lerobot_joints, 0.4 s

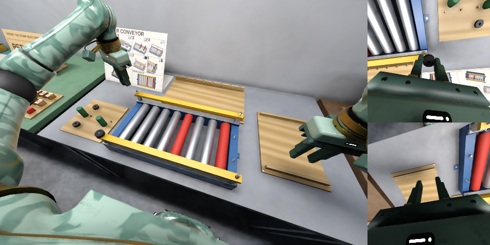R joints 142 55 -126 130 132 -90 92, 399 -243 156, 1 -1 -100, 0 100 -1, 33. L joints 89 57 -59 89 137 -143 64, 535 390 174, 0 1 -100, 35 94 1, 28. Torso joints 247. Base. Head 17 52. Camera 177 22 467, 59 18 -78, 30 -95 0
{"right_j1.pos": 141.8, "right_j2.pos": 55.4, "right_j3.pos": -126.2, "right_j4.pos": 129.9, "right_j5.pos": 131.7, "right_j6.pos": -89.9, "right_j7.pos": 92.3, "right_grip.pos": 30, "left_j1.pos": 88.6, "left_j2.pos": 57.3, "left_j3.pos": -58.9, "left_j4.pos": 88.8, "left_j5.pos": 137.4, "left_j6.pos": -142.7, "left_j7.pos": 63.7, "left_grip.pos": 25, "t1.pos": 247.2, "forward.pos": 0.0, "left.pos": 0.0, "turn_left.pos": 0.0, "pan.pos": 17.3, "tilt.pos": 51.7}

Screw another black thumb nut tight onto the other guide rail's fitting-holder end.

{"right_j1.pos": 141.8, "right_j2.pos": 55.5, "right_j3.pos": -126.2, "right_j4.pos": 129.9, "right_j5.pos": 131.8, "right_j6.pos": -89.9, "right_j7.pos": 92.2, "right_grip.pos": 30, "left_j1.pos": 88.0, "left_j2.pos": 51.7, "left_j3.pos": -58.7, "left_j4.pos": 84.4, "left_j5.pos": 132.8, "left_j6.pos": -140.8, "left_j7.pos": 62.5, "left_grip.pos": 0, "t1.pos": 247.1, "forward.pos": -0.1, "left.pos": -0.1, "turn_left.pos": 0.0, "pan.pos": 17.2, "tilt.pos": 51.7}
